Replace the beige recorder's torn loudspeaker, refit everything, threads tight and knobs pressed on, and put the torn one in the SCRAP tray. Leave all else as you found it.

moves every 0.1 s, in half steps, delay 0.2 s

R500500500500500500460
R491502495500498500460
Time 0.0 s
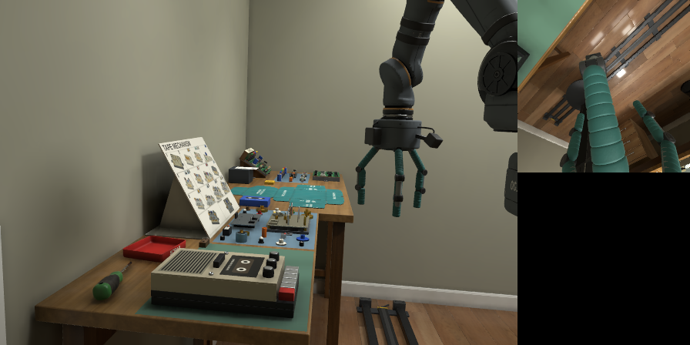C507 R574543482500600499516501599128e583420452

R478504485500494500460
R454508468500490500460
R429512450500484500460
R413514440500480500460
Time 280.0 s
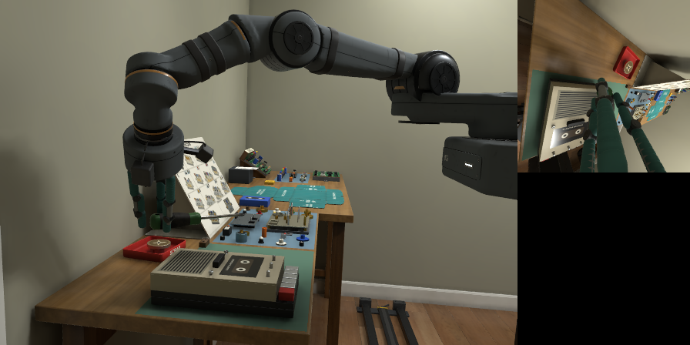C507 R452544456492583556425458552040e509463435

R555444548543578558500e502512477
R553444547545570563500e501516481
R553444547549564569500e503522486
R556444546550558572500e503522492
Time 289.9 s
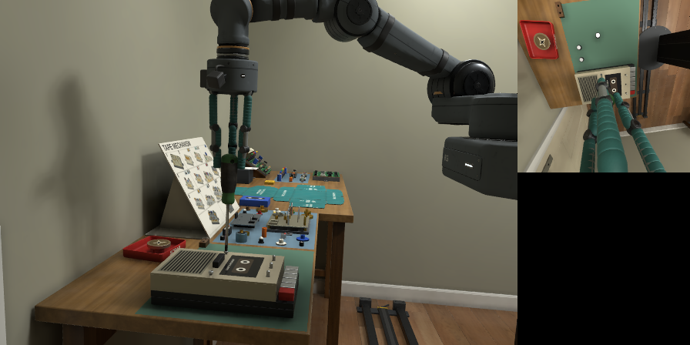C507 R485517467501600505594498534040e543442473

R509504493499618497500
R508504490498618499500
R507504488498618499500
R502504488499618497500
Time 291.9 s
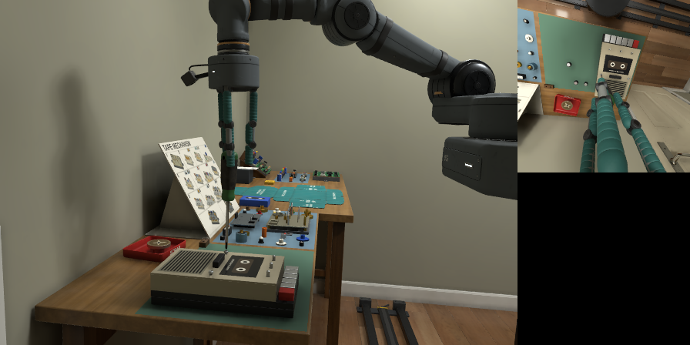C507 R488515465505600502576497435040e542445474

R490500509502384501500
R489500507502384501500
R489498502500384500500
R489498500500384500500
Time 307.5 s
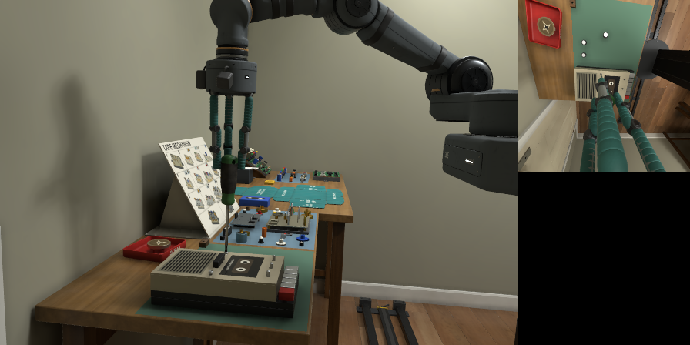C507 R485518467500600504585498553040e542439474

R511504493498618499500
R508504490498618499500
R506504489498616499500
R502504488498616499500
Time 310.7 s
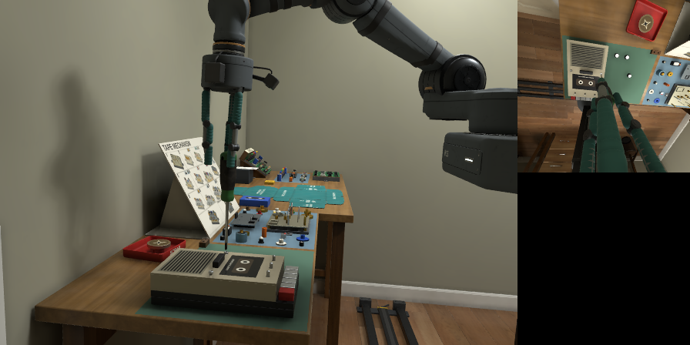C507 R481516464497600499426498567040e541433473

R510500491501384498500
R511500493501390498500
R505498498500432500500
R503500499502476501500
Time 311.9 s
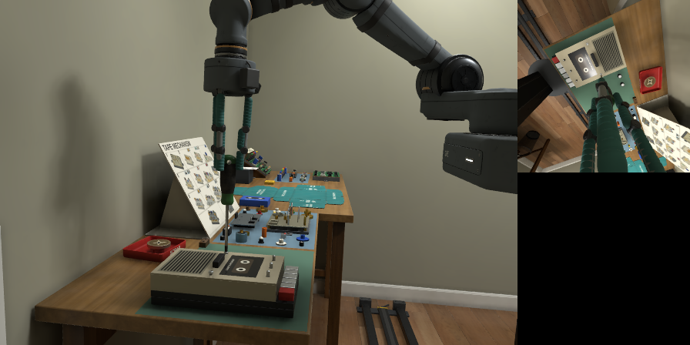C507 R483518462498600497400498491040e541431473

R496504511500618500500
R497504514499618502500
R500504513500618500500
R501504513500618500500e499518502
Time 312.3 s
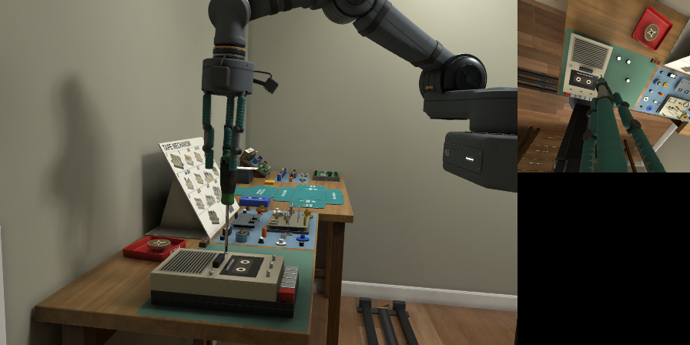C507 R481518464497600500430498571040e541433473

R504504512500616500500
R509504512499616502500
R511504510499618502500
R511504506500618500500e502518501
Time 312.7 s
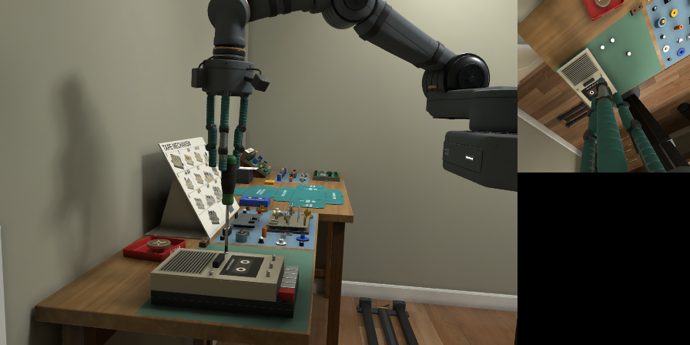C507 R482518467498600502511498599040e541436474

R509504503499618497500
R513504500498618499500
R513504499500616500500
R513504494500616500500
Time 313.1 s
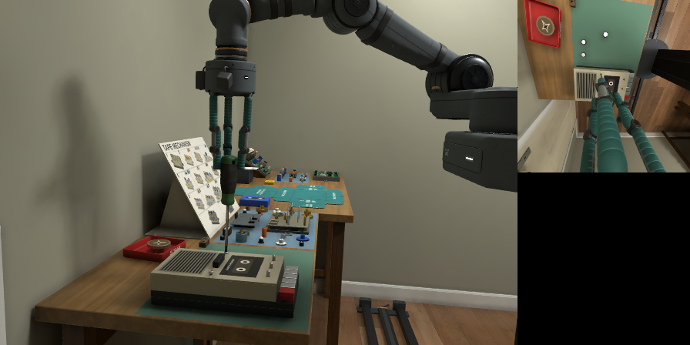C507 R485518468501600503590498544040e542439474

R509504493498618499500
R507504492498618499500
R506504489498618499500e503528497
R504504489498616499500e503534499
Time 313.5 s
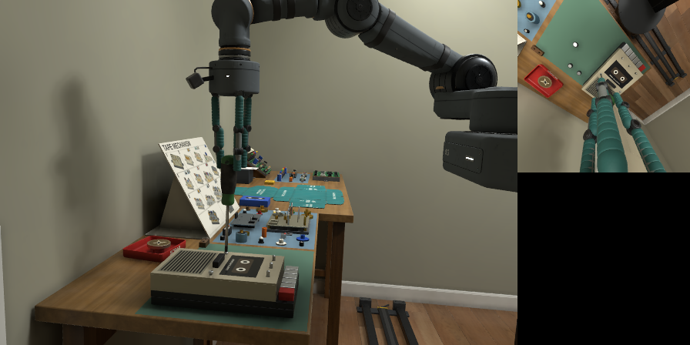C507 R487518466503600501591498458040e543441474

R500504487498616499500
R498504489498610499500
R498504493500568500500
R499504497500524500500
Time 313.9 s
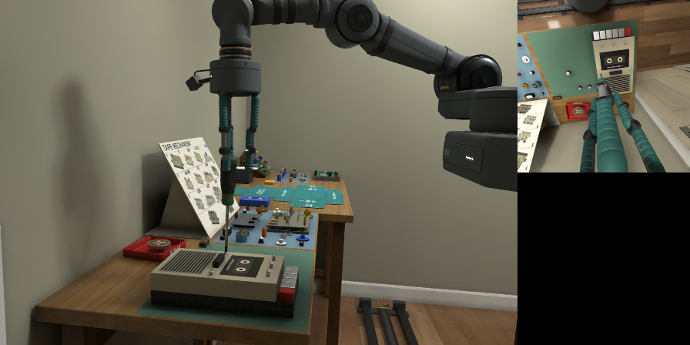C507 R487518464503600499536498407040e543446474

hold
hold
R500496500
R500488500500490500500
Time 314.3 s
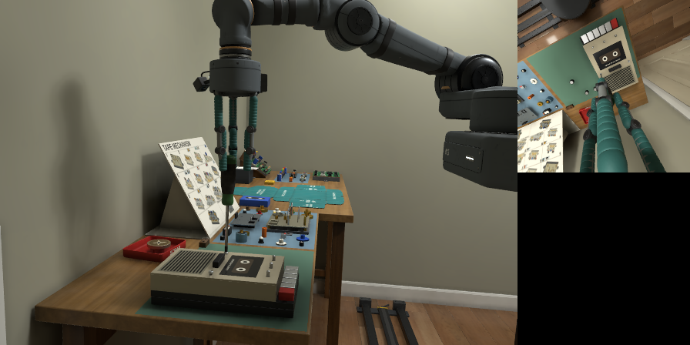C507 R487518463502600498516498401040e543447474

R502488505500450500500
R503494510502406501500
R500498513502388501500
R498500512500384500500e500486504
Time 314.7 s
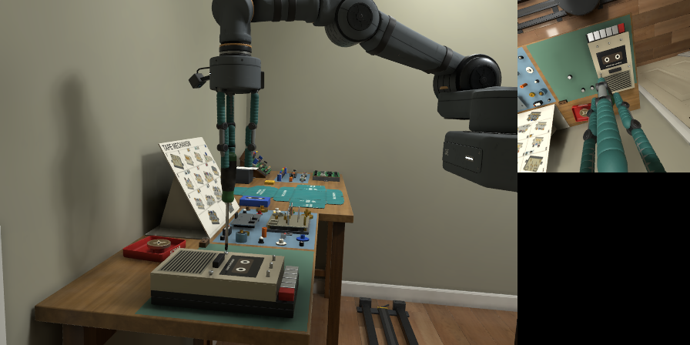C507 R488516464503600499541498409040e544445474

R494500511500384500500
R494498511502384501500
R491498507502384501500
R489500507502384501500
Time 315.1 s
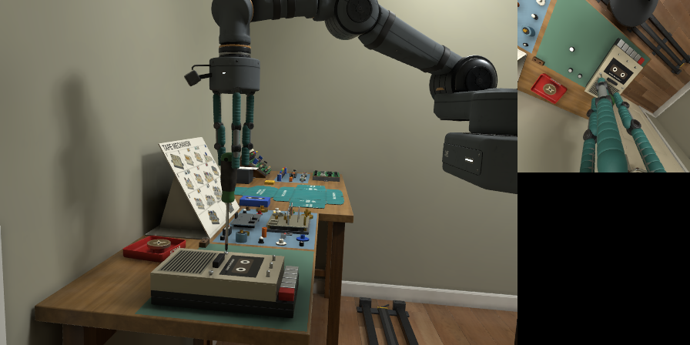C507 R487516466502600501596498474040e543441475

R488500504502384501500e496492499
R487500500500384500500e494498500
R488498498500384500500
R489498496502382501500
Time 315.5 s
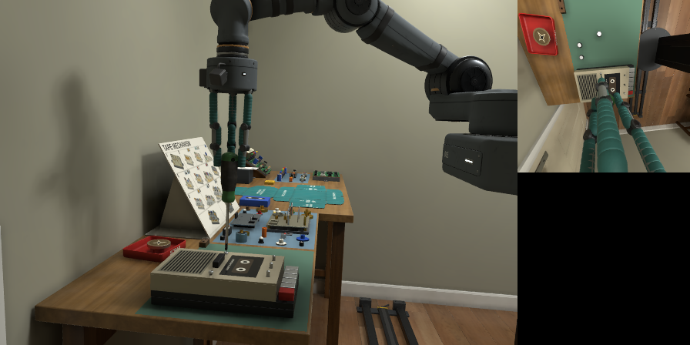C507 R485517468500600503581498558040e543438474

R489500494502382501500
R491500490503384499500
R493498489503384499500e498494495
R498500489500384500500e496496499
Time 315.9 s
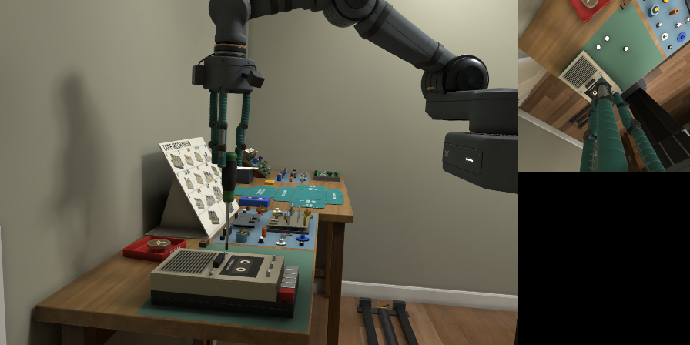C507 R482516467498600502505498600040e541435474

R500498489500384500500e498494499
R502498488500384500500
R505500487501382498500
R506500489503382499500
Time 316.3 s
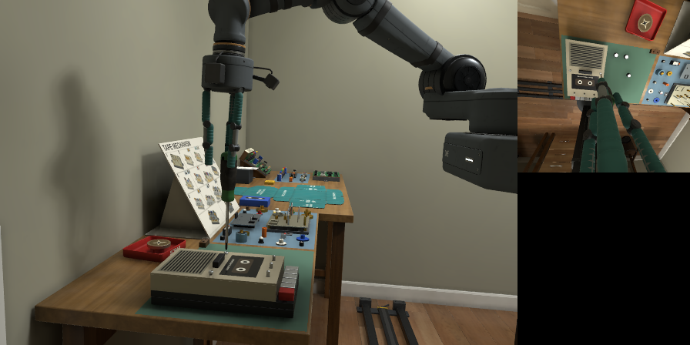C507 R482516464497600500426498567040e541433473

R509500493502384501500
R511498493500392500500e506492500
R508500496500434500500e500502500
R503500499500476500500
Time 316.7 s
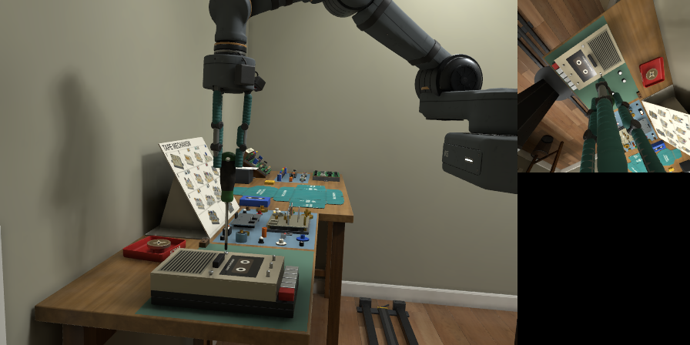C507 R483516462498600498401498485040e541430473

hold
hold
R500508500
R498516499500508500500
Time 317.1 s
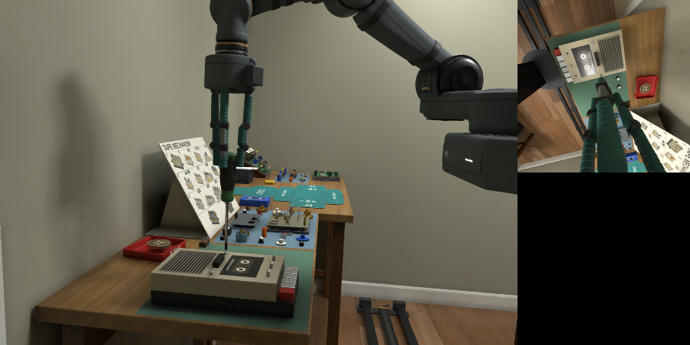C507 R484516462499600497406498466040e541430473

R495514502500544500500
R492506504500584500500
R491506507500602500500
R492506510498604499500e500516504
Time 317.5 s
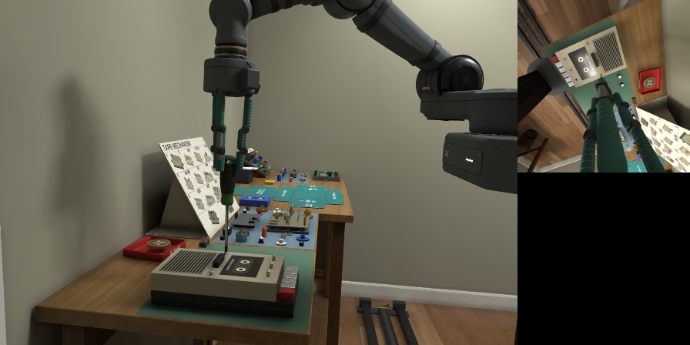C507 R483518462498600498401498488040e541431473

R494506511498606499500
R498506512500606500500
R500506511500606500500
R500506511498606499500
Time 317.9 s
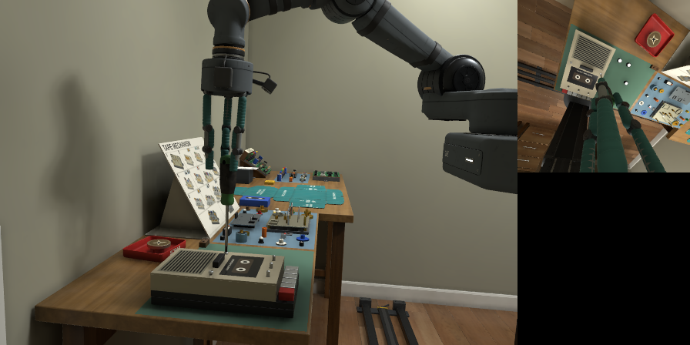C507 R481518464497600500422498562040e540433473

R502506511498606499500e500518504
R505506510498606499500
R507506509500606500500
R510506508500606500500
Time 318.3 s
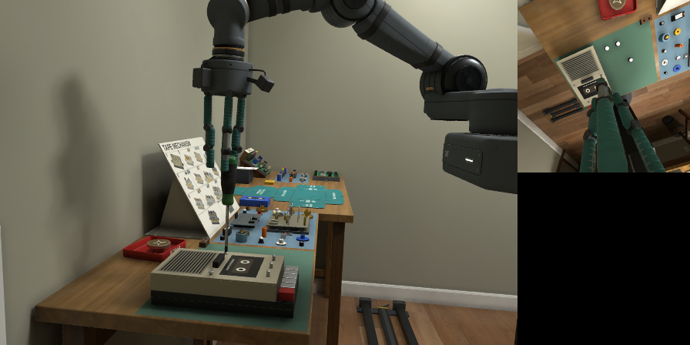C507 R482518466498600502490498599040e541435474

R511506506498606499500
R509506503498598499500e505516504
R506506500500560500500
R503506499500522500500
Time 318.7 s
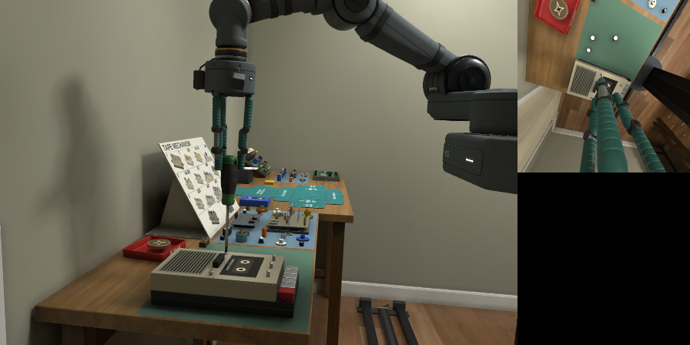C507 R484518468499600502564499577040e542436474

hold
hold
R504506500500544500500
R509504499500588500500
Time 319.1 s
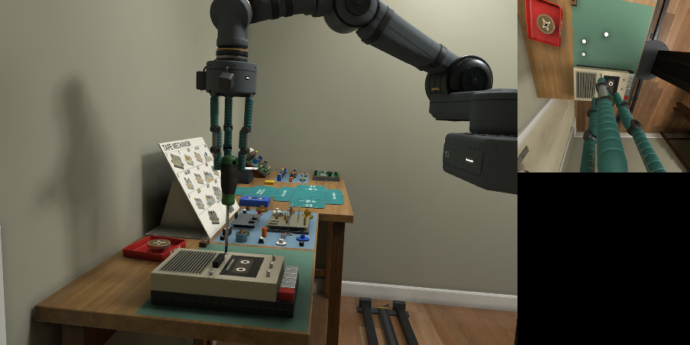C507 R484518468500600503577498564040e542438474

R510504497498604499500
R508504495498600499500
R506504496500562500500
R503504499500524500500
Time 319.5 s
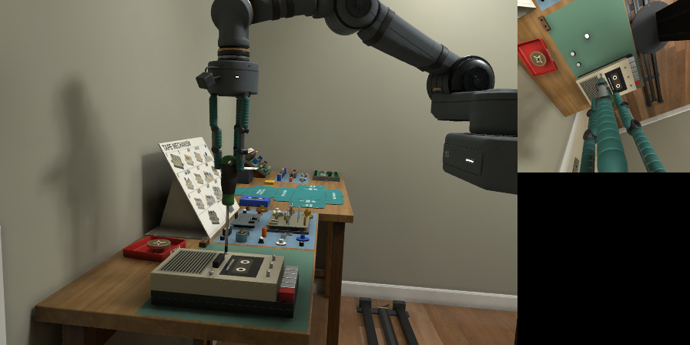C507 R486518467502600502600498500040e543439474

hold
hold
R504504495500550500500
R505504491498592499500
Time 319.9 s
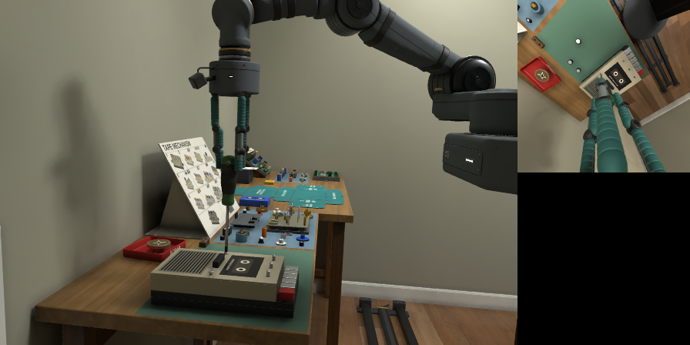C507 R487518467502600502600499491040e543439474

R505504493498568499500
R501504498
hold
hold
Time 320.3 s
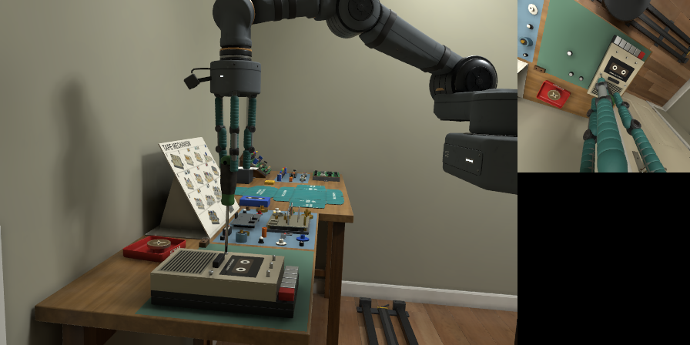C507 R487518466502600501587499450040e544440474

R500504500500492500500
R499502502500482500500
R499492502500486500500
R500478500501494498500
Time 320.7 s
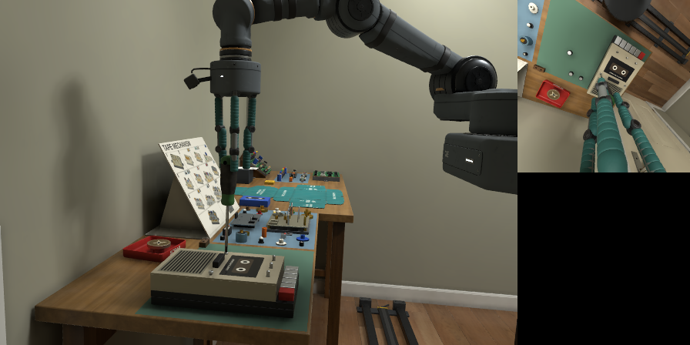C507 R487518466502600501589499454040e544440474

R499464497500492500500
R498458493500482500500e499492497
R499470487500450500500
R496486475498418499500
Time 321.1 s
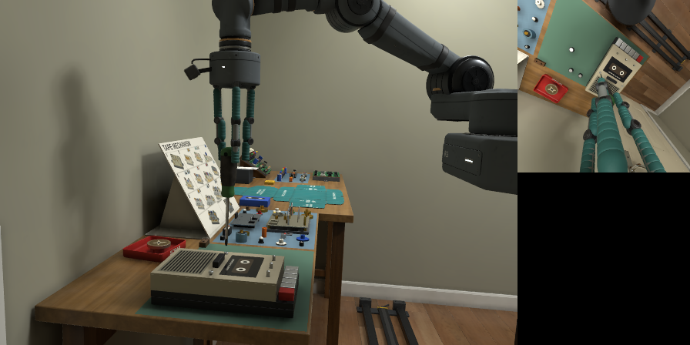C507 R487511466502600501593498464040e544437474

R494496470498402499500
R492500469498396499500
R493500468497394501500
R494500470497394501500e495496485
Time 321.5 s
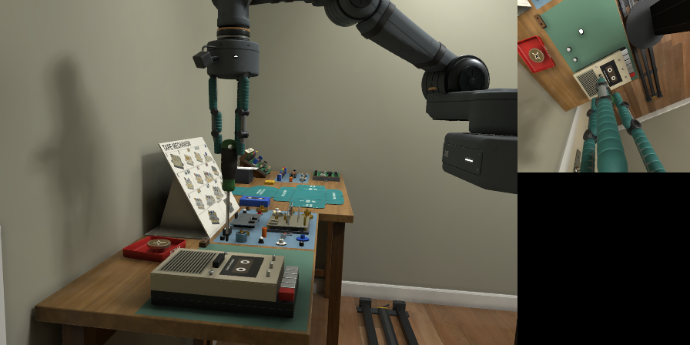C507 R486510460502600501597498523040e543435472

R494498470497392501500e495496485
R494498470497392501500e495492485
R492500469499394502500e494492483
R493500468499394502500e492494482
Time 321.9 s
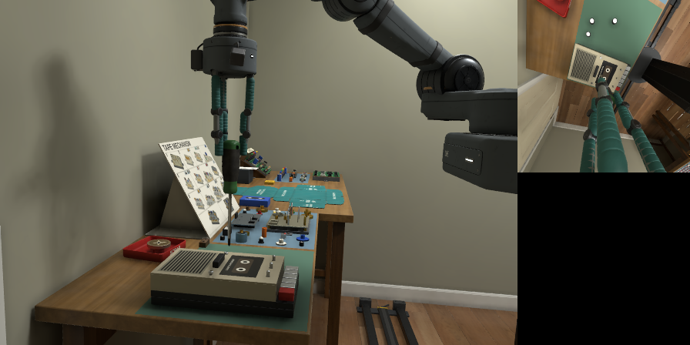C507 R485509454501600500549500587040e541433468

R495498468499394502500e492492482
R494500470499392502500e492492482
R494500470499392502500e491496484
R495500468499394502500e491498484
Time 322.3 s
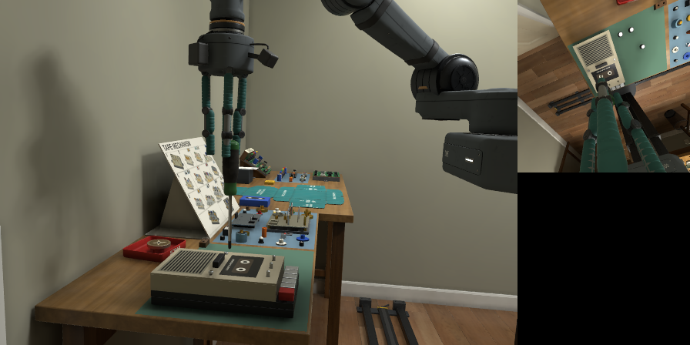C507 R483509447500600499470501596040e539431464

R494500470499394502500e492496482
R494502470499392502500e492498482
R492498469501392503500e492496480
R495498468501394503500e494496481
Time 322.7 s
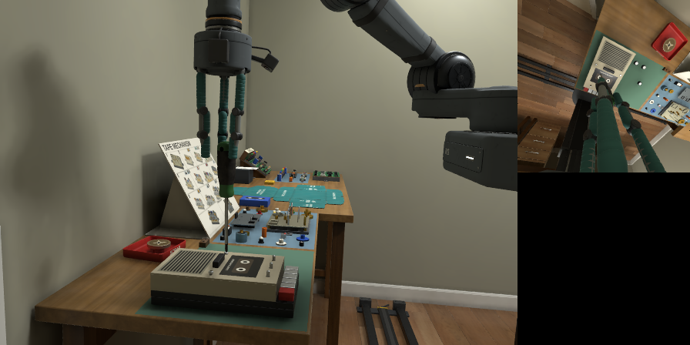C507 R482510440500600498410501544040e537430461

R496500471500398504500
R495502473499406504500
R495514479499436502500
R495524483500468500500
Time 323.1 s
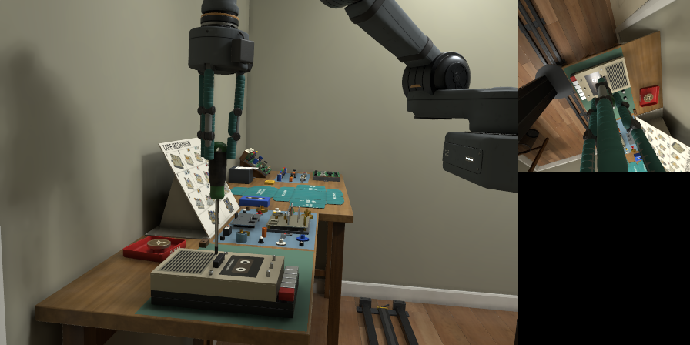C507 R480510433499600498406498466040e536430456

R499518491500488500500
hold
hold
R502498501500500500500
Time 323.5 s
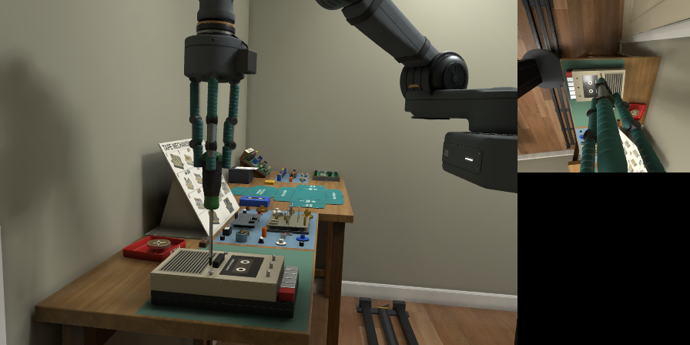C507 R479513430500600497416498446040e534431454

hold
R500500500
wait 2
R500508504
R501514509
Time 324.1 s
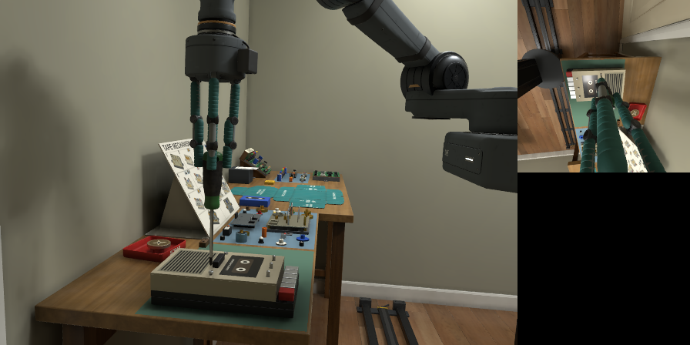C507 R480513431500600497416498446040e534431454

R500514506
R499512504
R500510500
R500508500502506501500
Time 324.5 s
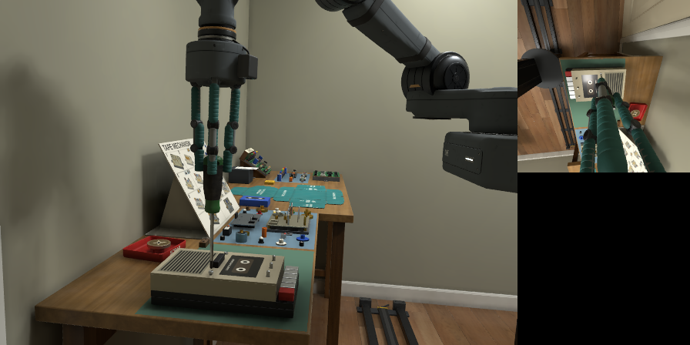C507 R480516432500600497416498446040e534432455

R496506500500548500500
R490504503498594499500e499518504
R489504507498614499500
R490504509498616499500
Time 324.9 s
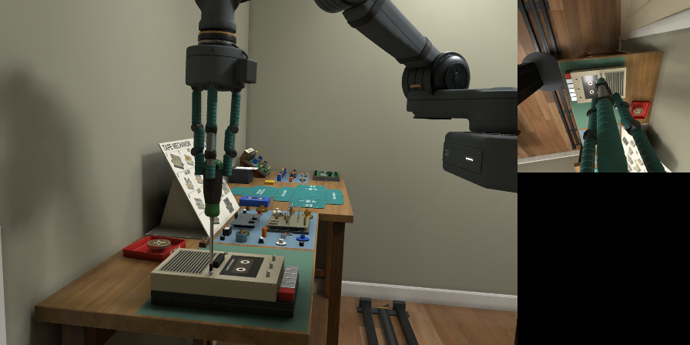C507 R479517432499600498409498459040e534433455

R492504510498618499500
R496504511498618499500
R498506512498618499500e499514504
R501504513498618499500e499516504
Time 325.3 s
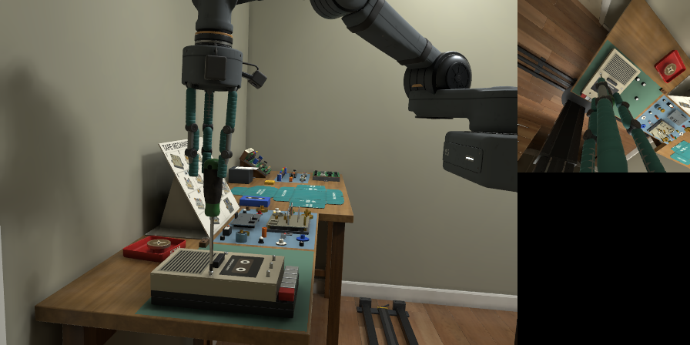C507 R477517434497600499410498543040e533435455

R504504512498618499500e500514504
R507504511498618499500e500512504
R507504509498618499500e500516504
R510504508498616499500e504518506
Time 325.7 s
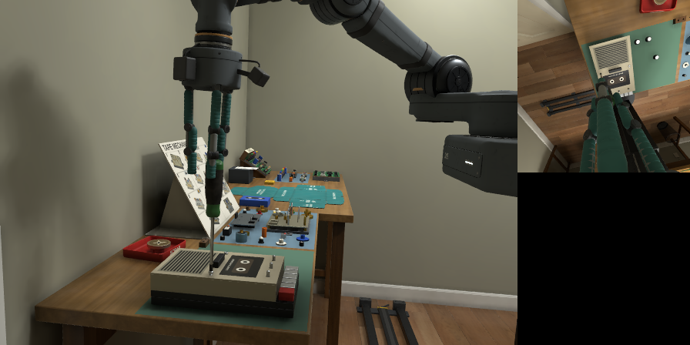C507 R477517436498600501477498597040e534438456

R511504506498616499500
R512504502498618499500
R513502500499618497500
R513502499499618497500
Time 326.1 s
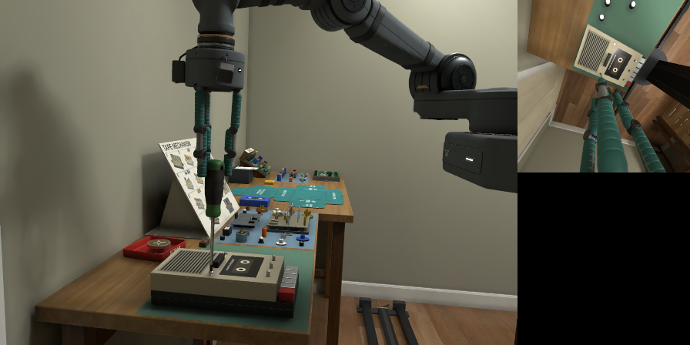C507 R479517438499600503561499579040e534441457

R512504496498616499500e501524503
R511504493498616499500
R510502491498618499500
R507502488498618499500
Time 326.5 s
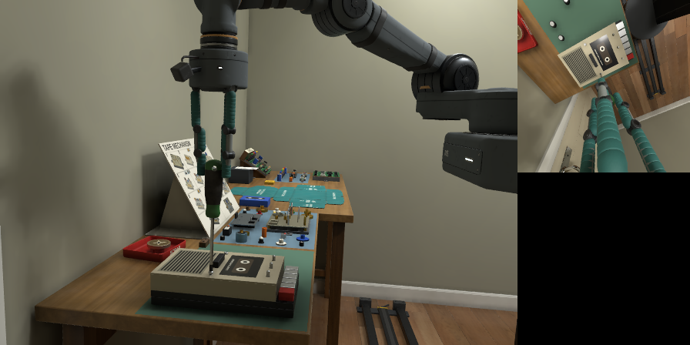C507 R481517438501600502600499502040e535444457

R502502488499616497500
R500502487496608499500
R500502494498568499500
hold
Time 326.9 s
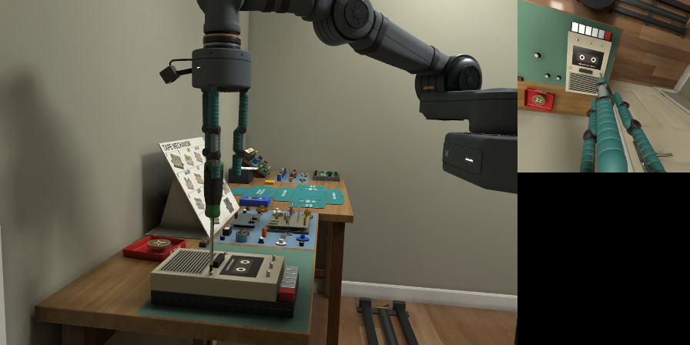C507 R483517435502600500564499423040e536448457

hold
Re498510499
hold
hold
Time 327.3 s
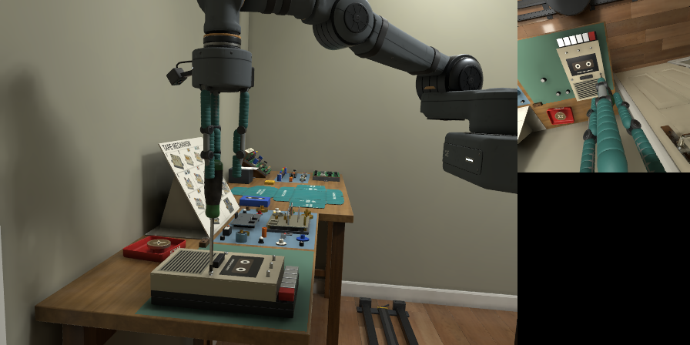C507 R483517434502600499539498408040e536449457

R500494500
R499488502500492500500
R500488506500452500500
R500496511500408500500
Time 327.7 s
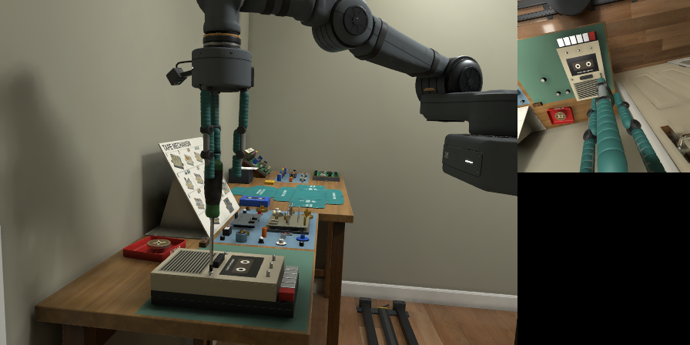C507 R483517434502600499539498408040e536449457

R498498512500388500500
R494500511502384501500
R490498509501384503500e497486501
R491498507501384503500
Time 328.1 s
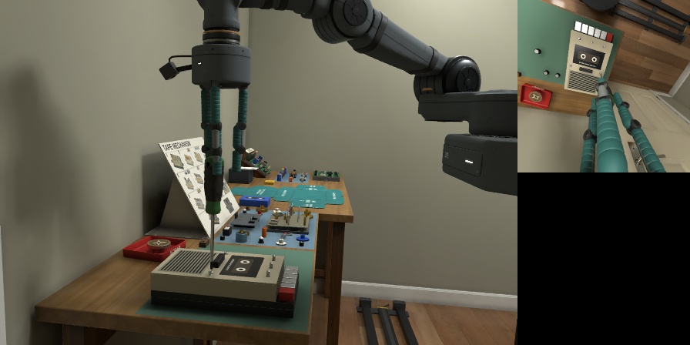C507 R483516436503600500583498444040e536445457

R489498507500384500500
R488500504500384500500
R487500500502382501500
R488500498502382501500e497492497
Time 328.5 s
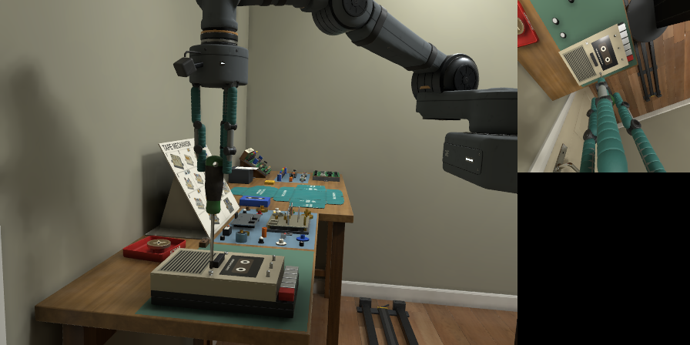C507 R481515438501600501596498529040e535442458

R489498494502384501500
R489500494500384500500
R493502491502384501500
R493498489502384501500e498490493
